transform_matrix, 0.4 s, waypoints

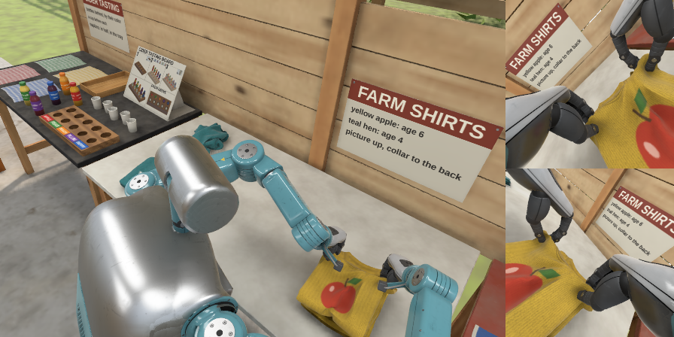R 587 -245 135, -1 16 -99, 68 72 11, 3, tips 21 39 123, 19 58 125, 4 56 125. L 519 -107 135, 11 4 -99, -95 -29 -11, 3, tips 13 -40 123, 21 -57 125, 5 -59 125. Base. Camera -19 -524 906, 43 68 -60, 86 -50 4
right matrix: -0.733 0.680 -0.012 0.587 0.670 0.724 0.164 -0.245 0.121 0.112 -0.986 0.135; gripper: 0.003; thumb: 0.021 0.039 0.123; index: 0.019 0.058 0.125; middle: 0.004 0.056 0.125
left matrix: 0.297 -0.949 0.107 0.519 -0.955 -0.294 0.039 -0.107 -0.006 -0.114 -0.993 0.135; gripper: 0.003; thumb: 0.013 -0.040 0.123; index: 0.021 -0.057 0.125; middle: 0.005 -0.059 0.125
base: 0.000 0.000 0.000

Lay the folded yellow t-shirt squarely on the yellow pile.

right matrix: -0.732 0.681 -0.021 0.590 0.671 0.726 0.152 -0.244 0.119 0.098 -0.988 0.132; gripper: 0.000; thumb: 0.018 0.058 0.115; index: 0.020 0.042 0.119; middle: 0.004 0.051 0.122
left matrix: 0.297 -0.950 0.096 0.522 -0.955 -0.295 0.037 -0.106 -0.007 -0.103 -0.995 0.131; gripper: 0.000; thumb: 0.017 -0.059 0.115; index: 0.020 -0.045 0.120; middle: 0.005 -0.051 0.121
